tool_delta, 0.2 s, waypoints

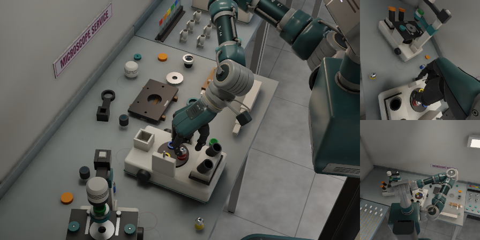R 71 1003 828, 0 100 -1, -93 0 -37, 20, tips 15 22 125, 15 71 126, 7 43 74, -10 40 66, -22 39 60. Base. Camera 1186, 4 73 68, 100 -5 0

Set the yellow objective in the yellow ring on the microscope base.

R539507509500500500501t500501500i500500500m500500499r500500500l501501500 B500500500
